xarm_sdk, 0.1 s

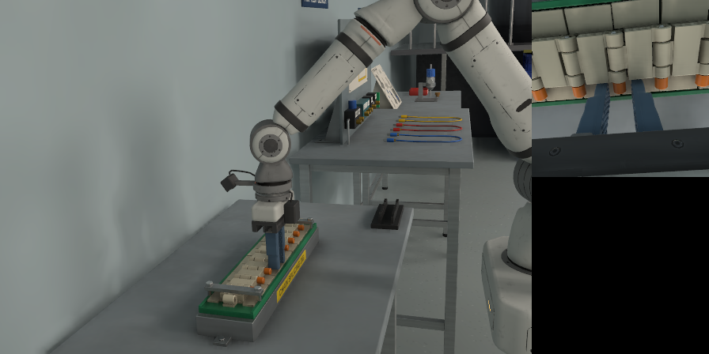R 547 158 63, 0 0 -100, -4 -100 0, 21. Camera 273 1074 476, 29 -92 -26, -96 -28 -6
arm.set_servo_cartesian([547.3, 158.1, 63.3, 179.9, 0.0, -2.5])
arm.set_gripper_position(159)

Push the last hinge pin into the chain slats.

arm.set_servo_cartesian([546.8, 157.4, 71.0, 179.9, 0.0, -2.4])
